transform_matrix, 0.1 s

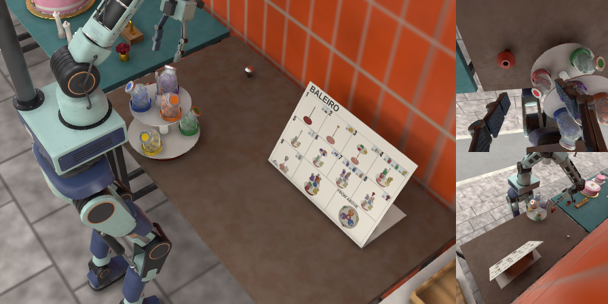R 390 150 239, -42 -11 -90, 25 -97 0, 82. Base. Camera -342 -1192 1463, 39 53 -75, 81 -59 0
matrix: 0.872 0.246 -0.424 0.390 0.222 -0.969 -0.107 0.150 -0.437 -0.001 -0.899 0.239; gripper: 0.082
base: 0.000 0.000 0.000

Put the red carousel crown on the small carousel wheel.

matrix: 0.878 0.109 -0.467 0.388 0.097 -0.994 -0.050 0.187 -0.469 -0.001 -0.883 0.196
